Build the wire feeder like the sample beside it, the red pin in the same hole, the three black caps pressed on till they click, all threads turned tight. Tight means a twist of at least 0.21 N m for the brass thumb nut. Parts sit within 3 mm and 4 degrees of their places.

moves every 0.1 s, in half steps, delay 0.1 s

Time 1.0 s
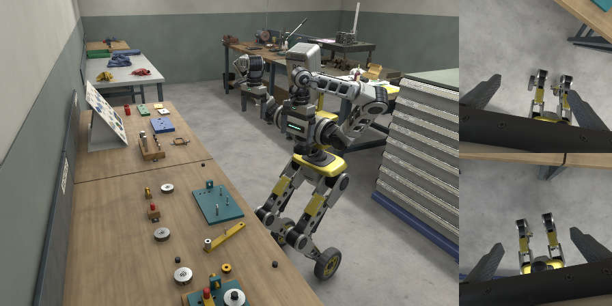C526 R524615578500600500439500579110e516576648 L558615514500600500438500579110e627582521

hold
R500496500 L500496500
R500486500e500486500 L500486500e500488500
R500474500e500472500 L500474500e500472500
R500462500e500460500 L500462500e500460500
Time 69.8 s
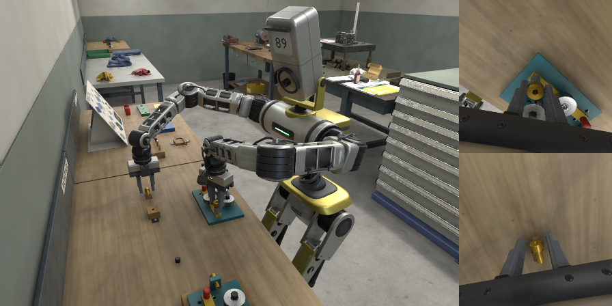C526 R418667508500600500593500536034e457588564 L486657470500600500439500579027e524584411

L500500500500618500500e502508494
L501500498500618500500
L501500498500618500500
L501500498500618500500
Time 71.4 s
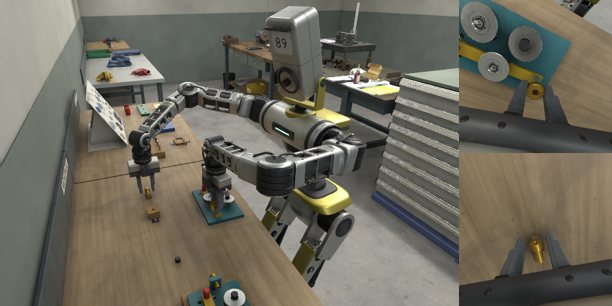C526 R418667508500600500593500536034e457588564 L487657470500600501544500410027e524593408

L497500497499618502500
L499500497499618502500
L498500499500618500500e501502498
L498500499500610500500
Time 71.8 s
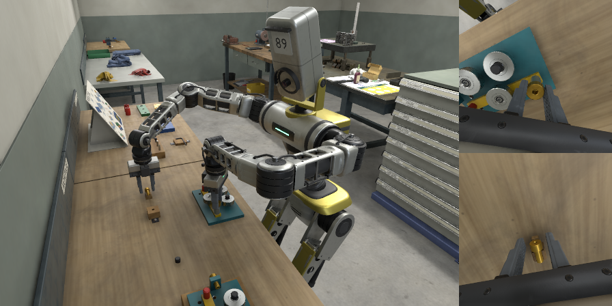C526 R418667508500600500593500536034e457588564 L487657470501600500451500413027e524594408

L498500499500572500500
hold
hold
hold
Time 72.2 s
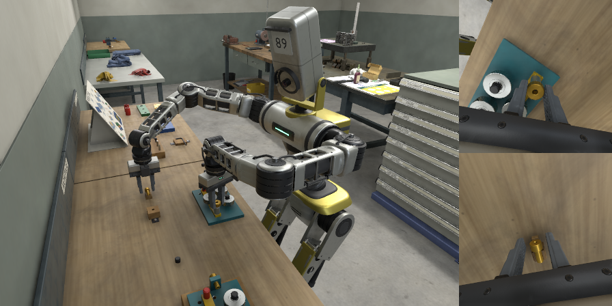C526 R418667508500600500593500536034e457588564 L487657470501600500426500432027e524594408

L498500499500452500510
L498500499500404500509e499494502
L500500500500382500500
L500500500500382500500
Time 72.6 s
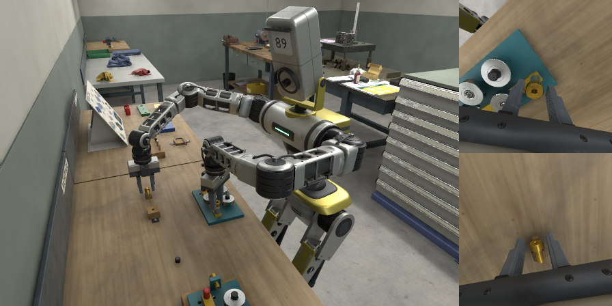C526 R418667508500600500593500536034e457588564 L486657469501600500462500407036e524594408

L500502500500382500500e499494502
L499500502500382500500
L501500503500382500500
L502500501500382500500e499492504
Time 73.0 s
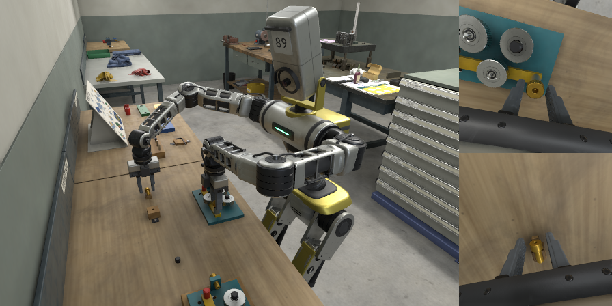C526 R418667508500600500593500536034e457588564 L486657470500600501546500411036e524593408

L501500498500382500500
L500500500500382500500
L500500500500382500500e498490506
L500500500500382500500
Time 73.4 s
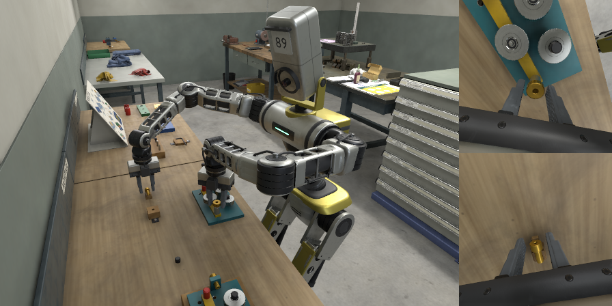C526 R418667508500600500593500536034e457588564 L487657470500600501599500488036e524591409

L500500500500382500500
L500500500500382500500e499490504
L500500500500382500500
L500498500500382500500
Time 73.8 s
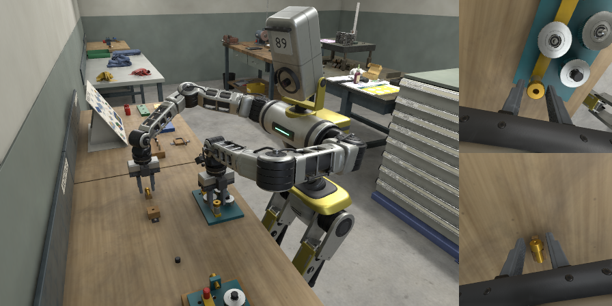C526 R418667508500600500593500536034e457588564 L487657470499600500581501559036e524590409

L500500500501382498500e498490506
L500500500501382498500
L500500500500382500500
L500500500500382500500e501486504
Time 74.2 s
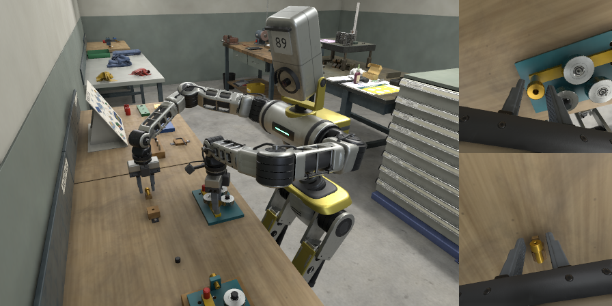C526 R418667508500600500593500536034e457588564 L487657470500600500497500600036e524587410

L500500500500382500500
L500500500500382500500
L500500500500382500500e501484504
L500500500500382500500
